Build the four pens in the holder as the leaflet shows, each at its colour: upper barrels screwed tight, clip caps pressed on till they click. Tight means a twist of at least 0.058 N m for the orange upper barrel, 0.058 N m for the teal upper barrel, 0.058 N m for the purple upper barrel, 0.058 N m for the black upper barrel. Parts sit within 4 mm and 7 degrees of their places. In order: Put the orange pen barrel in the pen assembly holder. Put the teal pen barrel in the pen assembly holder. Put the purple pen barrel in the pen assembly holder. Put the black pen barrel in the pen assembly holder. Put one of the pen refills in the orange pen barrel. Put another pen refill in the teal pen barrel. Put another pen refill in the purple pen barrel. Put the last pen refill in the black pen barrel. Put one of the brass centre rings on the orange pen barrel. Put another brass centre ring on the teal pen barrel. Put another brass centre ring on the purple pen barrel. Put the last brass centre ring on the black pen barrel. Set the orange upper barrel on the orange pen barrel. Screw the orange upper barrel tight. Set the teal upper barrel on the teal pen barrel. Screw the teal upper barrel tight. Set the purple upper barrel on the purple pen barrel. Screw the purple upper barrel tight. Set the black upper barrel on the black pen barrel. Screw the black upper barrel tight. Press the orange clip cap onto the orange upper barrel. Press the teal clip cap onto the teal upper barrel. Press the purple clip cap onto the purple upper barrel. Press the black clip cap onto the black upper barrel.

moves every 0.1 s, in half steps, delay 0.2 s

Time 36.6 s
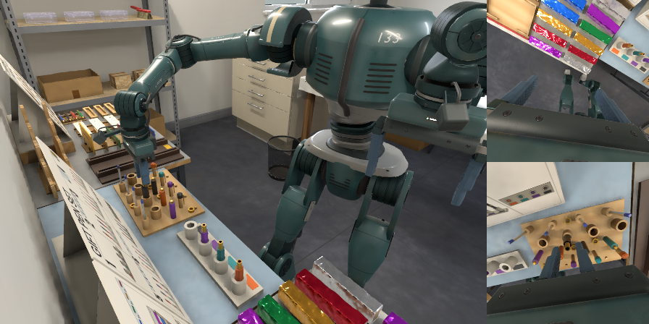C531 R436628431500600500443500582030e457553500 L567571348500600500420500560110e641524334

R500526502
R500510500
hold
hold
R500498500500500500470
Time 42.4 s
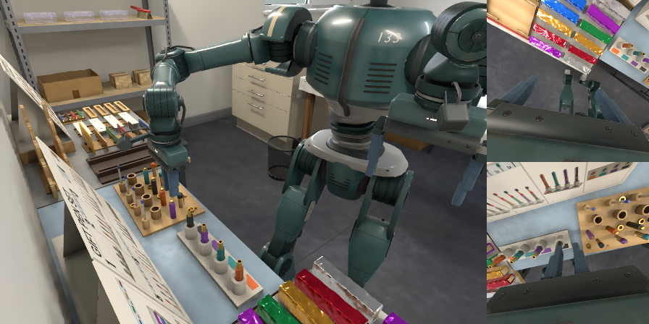C531 R457612402500600500441500581020e454556477 L567571348500600500420500560110e641524334

R434528517500502500500
R460528512
R481526505
R494520501
R498510500
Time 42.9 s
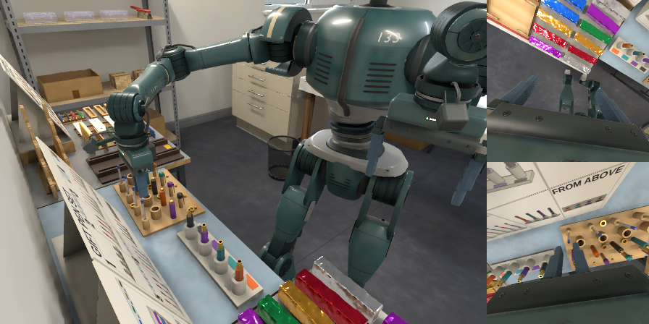C531 R442619406500600500443500582020e454557480 L567570348500600500420500560110e641524334

R500504500
hold
hold
hold
R500520500
R500538500
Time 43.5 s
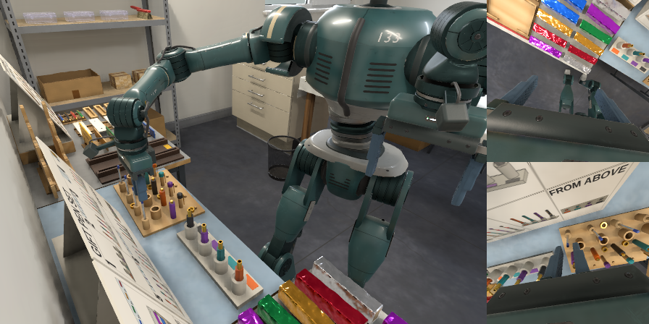C531 R442620406500600500443500582020e455557480 L567571348500600500420500560110e641524334

R500536500
R500524500
R500512500
hold
hold
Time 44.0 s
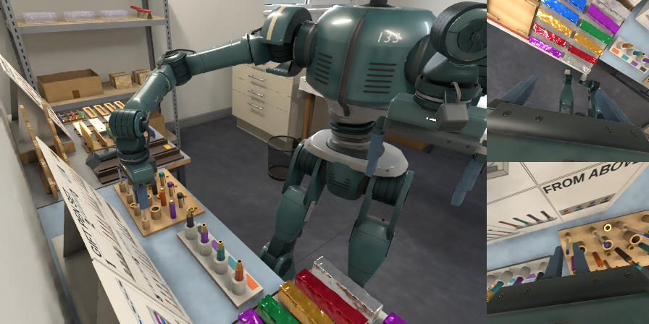C531 R442628406500600500443500582020e455560479 L567571348500600500420500560110e641524334

R500500500500500500480
hold
hold
hold
hold
